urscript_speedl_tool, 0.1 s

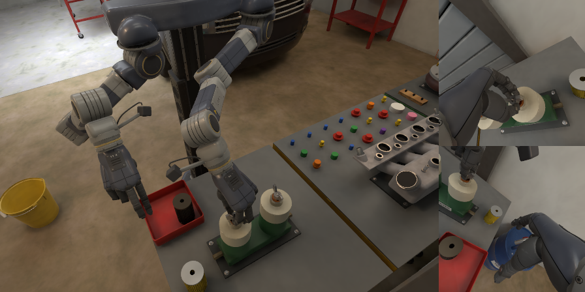R -231 533 363, 0 100 0, 46 0 -89, 96, tips 15 -12 123, 24 106 124, 6 106 125, -10 40 66, -21 39 59. L 5 579 322, 0 100 0, -67 0 74, 11, tips 14 -32 124, 24 -57 125, 6 -60 126, -10 -42 56, -22 -41 51. Base. Camera 1622, -4 72 70, 100 6 0

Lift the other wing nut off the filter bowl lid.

speedl(in_tool([0.000, 0.000, 0.000, 0.00, 0.00, 0.00]), a=5) # right
rq_move(0) # right
set_thumb([0.000, 0.000, 0.000]) # right
set_index([0.000, 0.000, 0.000]) # right
set_middle([0.000, 0.000, 0.000]) # right
set_ring([0.000, 0.000, 0.000]) # right
set_little([0.000, 0.000, 0.000]) # right
speedl(in_tool([0.000, 0.000, 0.000, -0.01, 0.03, -0.70]), a=5) # left
rq_move(255) # left
set_thumb([0.000, 0.000, 0.000]) # left
set_index([0.000, 0.000, 0.000]) # left
set_middle([0.000, 0.000, 0.000]) # left
set_ring([0.000, 0.000, 0.000]) # left
set_little([0.000, 0.000, 0.000]) # left
set_base([0.000, 0.000, 0.00])
